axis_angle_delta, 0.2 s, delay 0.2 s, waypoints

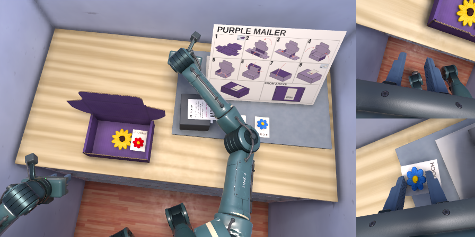R 661 -407 108, 40 -31 -86, -62 -79 -1, 35. L 426 135 149, 30 -16 -94, -43 -90 2, 33. Base. Camera 193 -166 1026, 29 -12 -95, -40 -91 -1

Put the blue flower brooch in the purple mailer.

right position: -10.6 4.1 3.2; rotation: 0.07 0.15 0.99 13.7; gripper: 3.1
left position: -0.1 0.0 0.0; rotation: -0.14 -0.51 -0.85 0.5
base: 0.0 0.0 0.0
